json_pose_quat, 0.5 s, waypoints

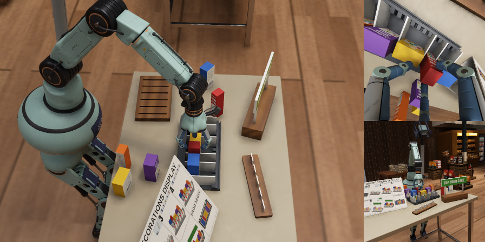R 479 -210 132, 1 -7 -100, 1 -100 7, 55, tips 0 -35 147, 31 18 147, -31 18 146. Base. Camera 537 -1206 1389, -7 65 -75, 100 7 -2
{"arm": {"position": [0.479, -0.210, 0.132], "rotation": [0.034, 0.999, 0.003, 0.006], "gripper": 0.055, "thumb": [0.000, -0.035, 0.147], "index": [0.031, 0.018, 0.147], "middle": [-0.031, 0.018, 0.146]}, "base": [0.000, 0.000, 0.000]}

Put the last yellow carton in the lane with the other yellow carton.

{"arm": {"position": [0.474, -0.213, 0.162], "rotation": [0.038, 0.999, -0.023, 0.008], "gripper": 0.094, "thumb": [0.000, -0.057, 0.147], "index": [0.049, 0.028, 0.147], "middle": [-0.049, 0.028, 0.146]}}
